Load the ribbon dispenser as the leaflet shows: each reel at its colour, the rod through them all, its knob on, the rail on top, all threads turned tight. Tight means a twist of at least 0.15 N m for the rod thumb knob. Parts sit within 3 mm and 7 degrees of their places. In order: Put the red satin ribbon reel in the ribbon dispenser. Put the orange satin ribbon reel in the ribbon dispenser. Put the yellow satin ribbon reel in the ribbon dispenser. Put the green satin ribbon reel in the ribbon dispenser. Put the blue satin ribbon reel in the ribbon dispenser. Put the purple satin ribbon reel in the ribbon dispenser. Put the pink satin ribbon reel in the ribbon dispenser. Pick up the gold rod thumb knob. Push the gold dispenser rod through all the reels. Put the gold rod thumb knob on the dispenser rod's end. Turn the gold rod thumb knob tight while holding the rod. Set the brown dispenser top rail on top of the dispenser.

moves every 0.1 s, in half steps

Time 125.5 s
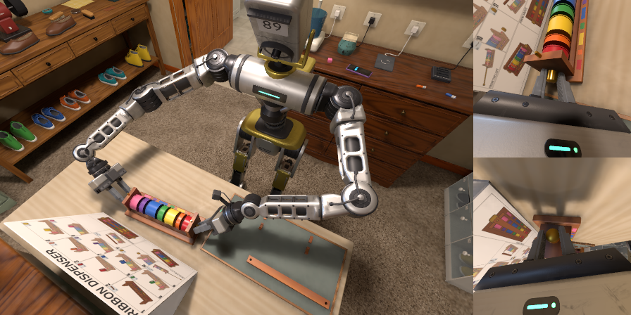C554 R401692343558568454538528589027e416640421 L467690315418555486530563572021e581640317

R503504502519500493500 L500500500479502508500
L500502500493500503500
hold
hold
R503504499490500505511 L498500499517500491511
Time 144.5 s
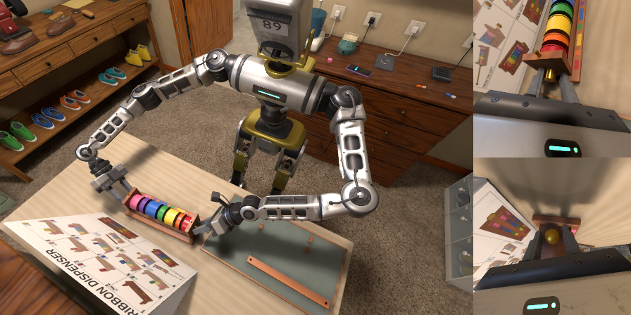C554 R402692343555566449536536586038e415640425 L467691316421561494534551579032e579635316

R499498497479500508500 L501498498532500486500
R498500499481500507500 L500500496525500489500e467446496
R498498499483500509500 L500502496522500490500
R500498500484500507500 L500500500523500488500
R501498498484500507500 L500500504525500489500e505536503
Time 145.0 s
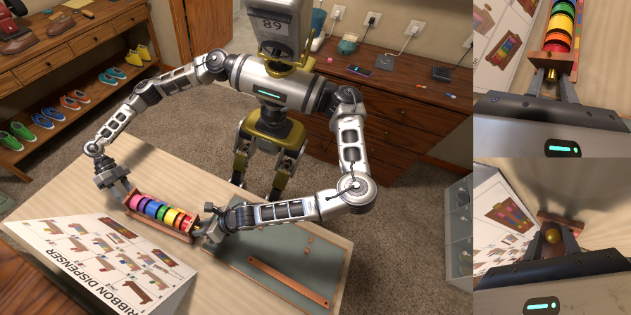C554 R402692343551561439533551579038e415641433 L467691315427568508537530588032e572624315

R501500498484500507500 L501500503525500489500
R500500500482500506500 L502500501524500491500
R498500499482500506500 L500498500522500490500
R498500499479500508500 L500502500532500486500
R498498499467500513500 L500502500547500480500
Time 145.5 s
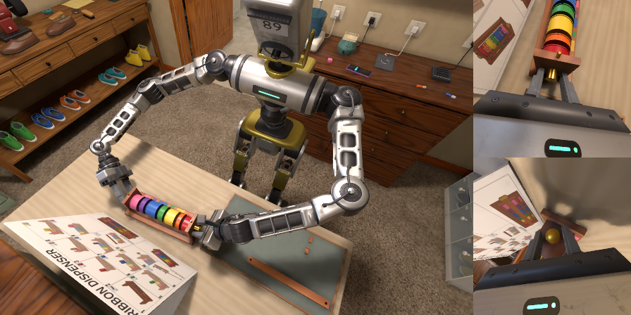C554 R402691342547552428528568567038e415644439 L467691315436571529539498592032e571631316

R500498500456500518500 L500502500560500474500
R500500500456500518500 L499498502562500475500
R499500497463500515500 L499498502553500478500
R500502496472500511500 L500502500541500483500
R502502497484502507500 L500502500522500490500
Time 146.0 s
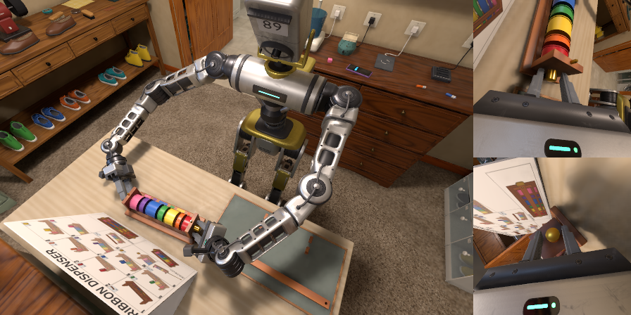C554 R401691343541531414518589541038e418651446 L467690316449561561534449579032e552638323

hold
R503504495
hold
hold
R503504495513498494480 L499502497481500507480
R503506495525498489500 L499502497463500515500
